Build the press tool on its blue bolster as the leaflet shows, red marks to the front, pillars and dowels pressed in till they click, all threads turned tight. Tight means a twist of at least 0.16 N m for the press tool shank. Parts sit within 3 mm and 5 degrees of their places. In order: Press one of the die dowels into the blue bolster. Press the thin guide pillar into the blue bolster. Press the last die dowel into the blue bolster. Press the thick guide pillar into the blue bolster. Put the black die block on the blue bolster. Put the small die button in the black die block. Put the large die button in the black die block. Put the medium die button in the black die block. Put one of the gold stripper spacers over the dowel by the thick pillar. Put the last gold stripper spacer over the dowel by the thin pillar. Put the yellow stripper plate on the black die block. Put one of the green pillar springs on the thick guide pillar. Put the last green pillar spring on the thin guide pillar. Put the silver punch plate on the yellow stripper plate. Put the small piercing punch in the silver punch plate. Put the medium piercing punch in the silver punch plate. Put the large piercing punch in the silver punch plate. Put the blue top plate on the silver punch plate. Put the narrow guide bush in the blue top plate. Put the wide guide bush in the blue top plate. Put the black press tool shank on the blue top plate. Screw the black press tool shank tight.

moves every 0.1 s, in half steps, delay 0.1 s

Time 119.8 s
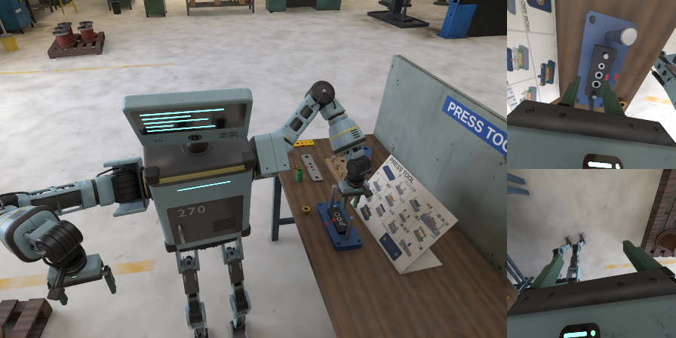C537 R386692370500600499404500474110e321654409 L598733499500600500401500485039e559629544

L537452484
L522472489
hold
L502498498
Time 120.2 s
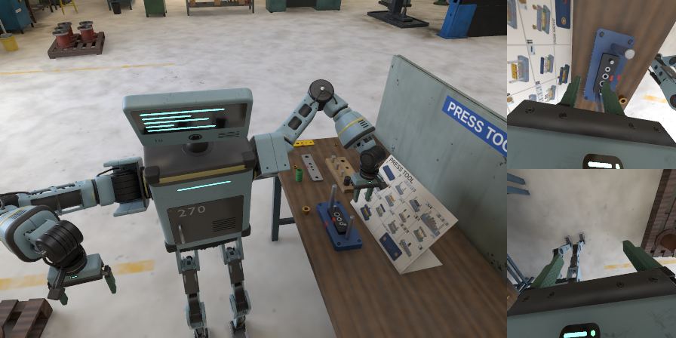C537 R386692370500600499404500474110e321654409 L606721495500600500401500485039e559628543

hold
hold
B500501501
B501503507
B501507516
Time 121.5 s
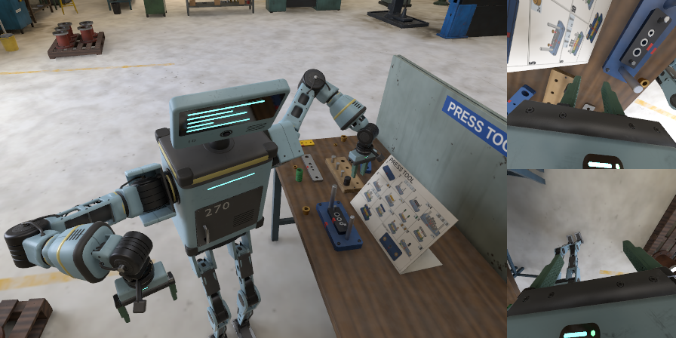C537 R434692362501600499414500449110e357654384 L613721540500600500409500459039e555628572

B504536579
B504537581
B503537582
B503537583
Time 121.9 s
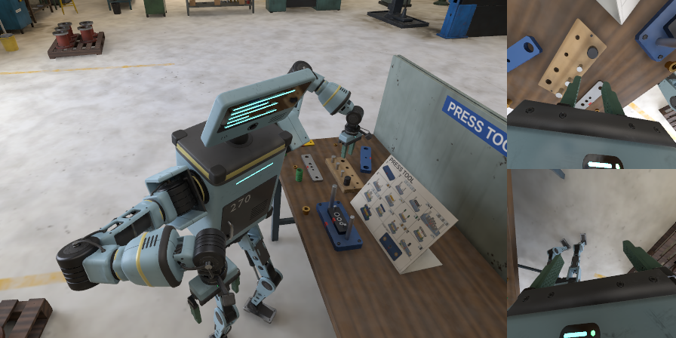C537 R477692365501600499428500430110e396654368 L609721581500600500421500439039e545628597

B503536582
B504535579
B504534575
B503532571
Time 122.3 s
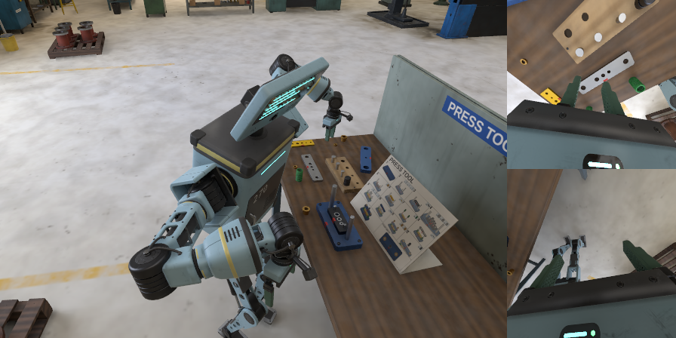C537 R518692379501600499447500415110e439654362 L594721620500600500438500422039e528628621

B503529566
B503526559
L497498499 B503523552
B502520544
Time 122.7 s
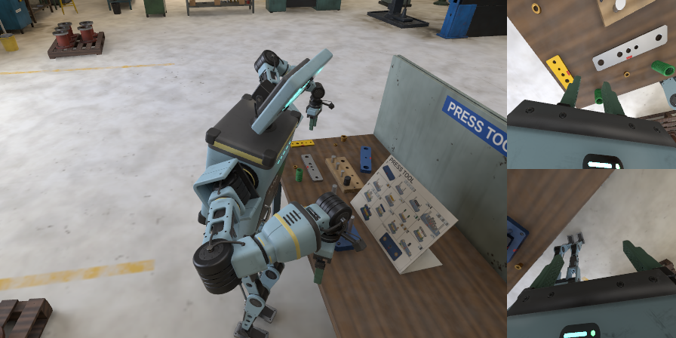C537 R547692396501600499464500407110e474654365 L576721647500600500454500411039e511628636

B502516536
B502512526
B501507517
B501503507
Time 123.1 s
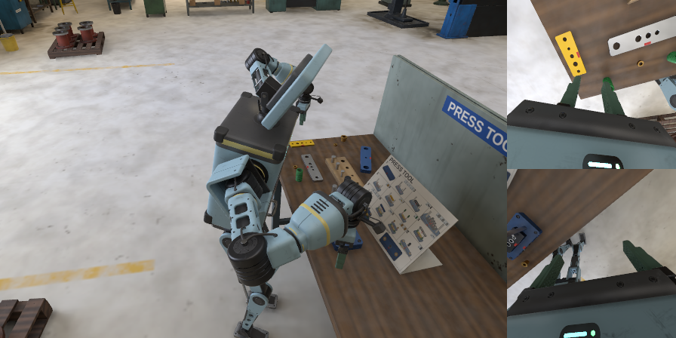C537 R561692408501600499474500404110e494654370 L565721660500600500463500407039e500628643

hold
hold
hold
hold
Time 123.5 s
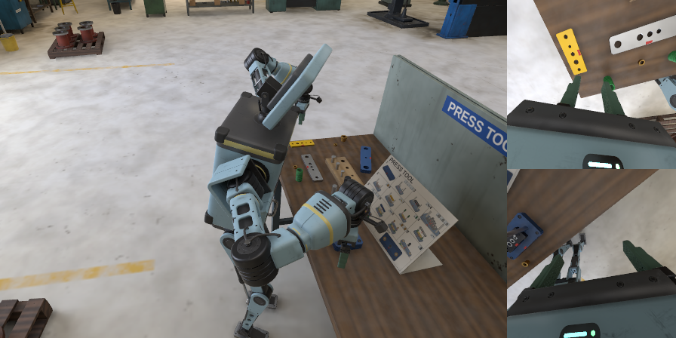C537 R562692408501600500474500403110e496654371 L565721660500600500463500407039e499628644

L507506506
L515512511500498500500
L536522514
L558532516500498500500
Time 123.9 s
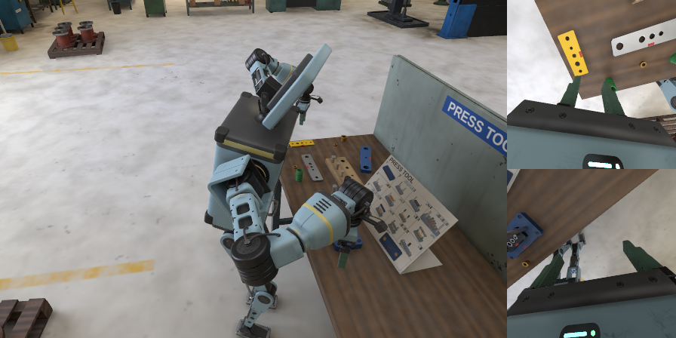C537 R562692408501600500474500403110e496654371 L567723662500600500464500407039e501629645

L576540518500498500500
L583542519500498500500
L584542517
L586542516501498497500
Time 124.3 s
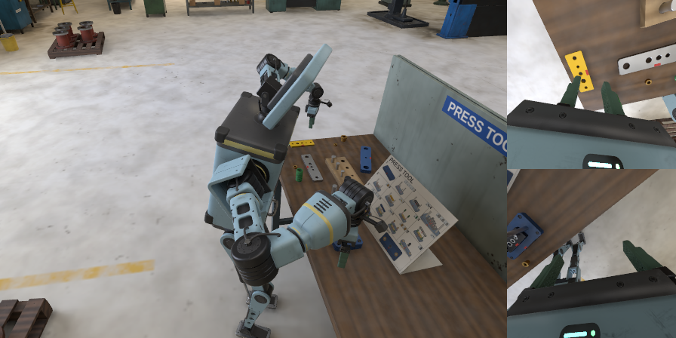C537 R562692408501600500474500403110e496654371 L583731666500600499466499406039e514637652

L587544515
L588544515500498500500
L587544515500498500500
L587544515
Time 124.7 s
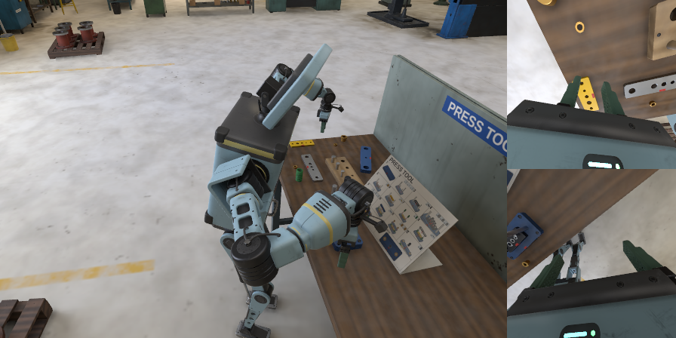C537 R562692408501600500474500403110e496654371 L601740669500600499467499406039e530651655

L588546515
L582550513
L564560510
L543568507
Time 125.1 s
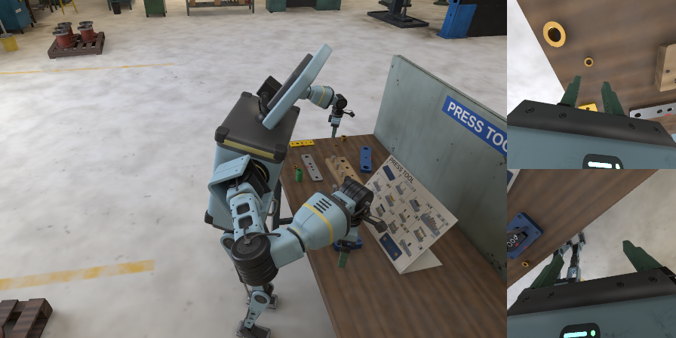C537 R562692408501600500474500403110e496654371 L619751672500600498467498405039e546670654

L522556507
L508536503
L501516502
hold
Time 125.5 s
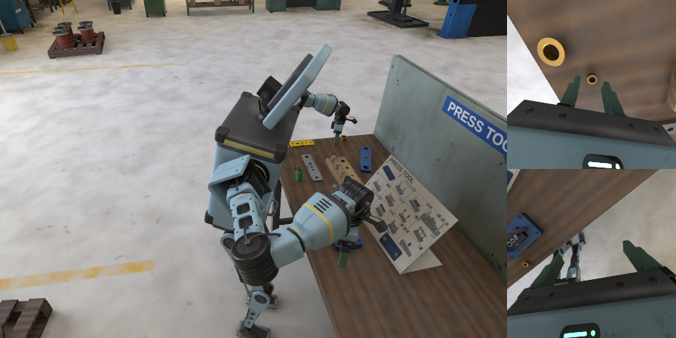C537 R562692408501600500474500403110e496654371 L623761673501600499467499405039e554680650

hold
L501500502500498500500
hold
hold
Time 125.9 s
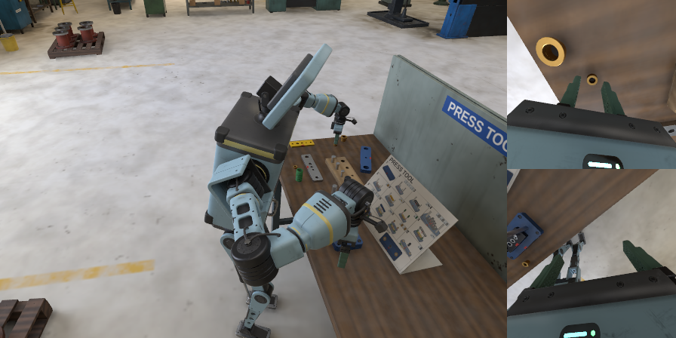C537 R562692408501600500474500403110e496654371 L623762673501600499468499405039e554680650

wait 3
L497510499
L497522497
L497528497
L497526499
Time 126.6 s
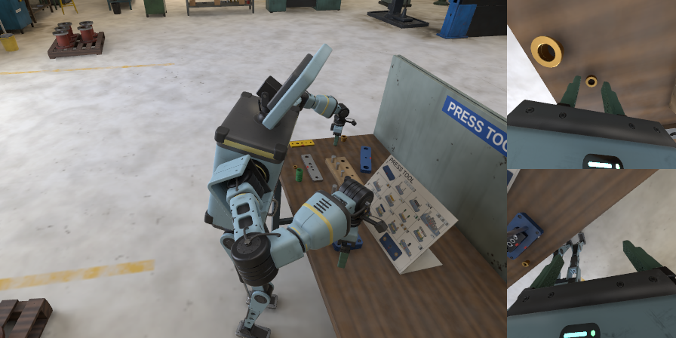C537 R562692408501600500474500403110e496654371 L623765672501600499468499405039e554681650

L498516501
hold
hold
L500500500502502499461
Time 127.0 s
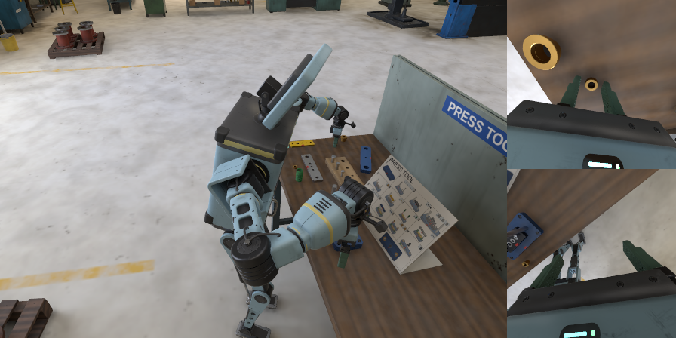C537 R562692408501600500474500403110e496654371 L622768672501600499468499405039e555683649

hold
L500500500500500500500
hold
L500498500
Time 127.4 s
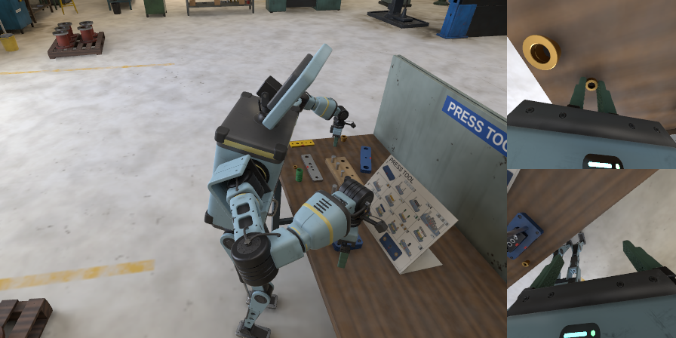C537 R562692408501600500474500403110e496654371 L622768672501600499468500405021e554683649

L500486500
L500470496
L498448477500504500500
L493436455500510500500
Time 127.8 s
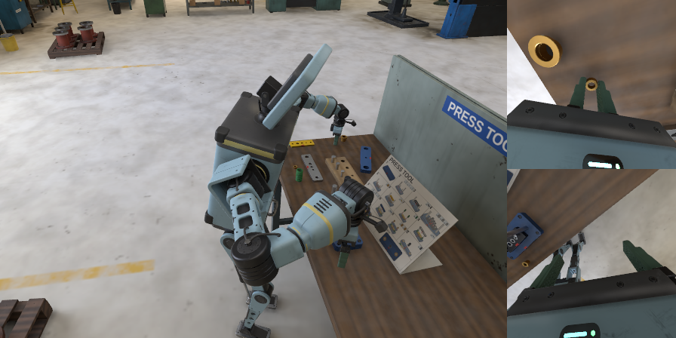C537 R562692408501600500474500403110e496654371 L622763671501600499467500405021e554681650

L487446428500516500500
L485464405498520501500
L483476395498522501500
L482478393498522501500
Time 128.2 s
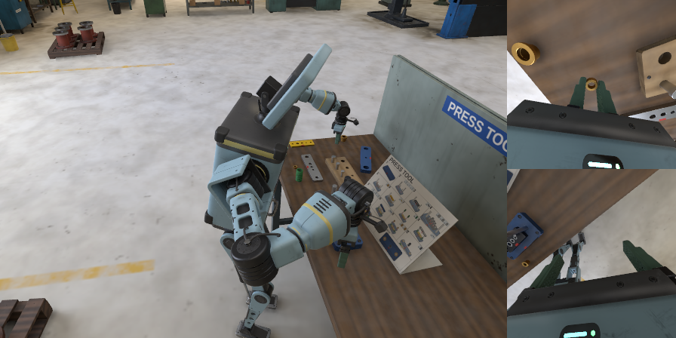C537 R562692408501600500474500403110e496654371 L620753655501600500456500410021e547671653

L482480393498522501500
L484480393500522500500
L485480394500522500500
L485478394498522501500
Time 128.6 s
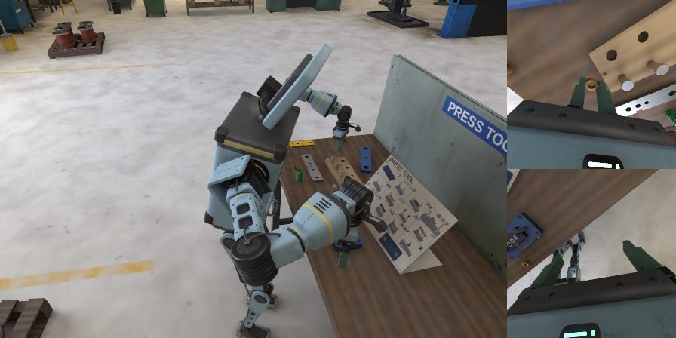C537 R562692408501600500474500403110e496654371 L616748632501600500442501419021e546668654

L483478395498522501500
L482480393500522500500
L482480393501522502500
L485480394501522502500
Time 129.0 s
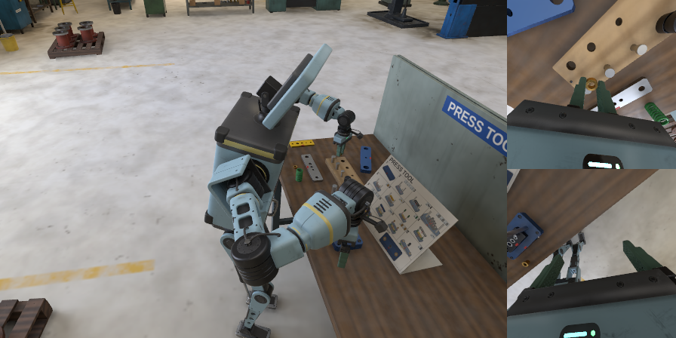C537 R562692408501600500474500403110e496654371 L612744610501600500429501429021e549672653

L485480394500522500500e544540476
L485480394498522501500
L485478394498522501500
L482482393500522500500
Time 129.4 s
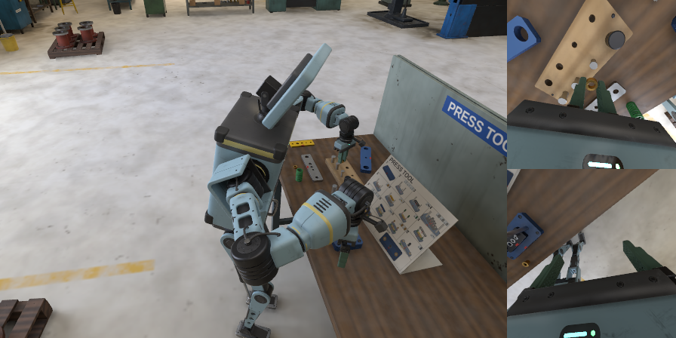C537 R562692408501600500474500403110e496654371 L609739587500600500419500442021e558681648

L484480393500522500500
L482478393500522500500
L483478395500522500500
L483480395500522500500e570526419
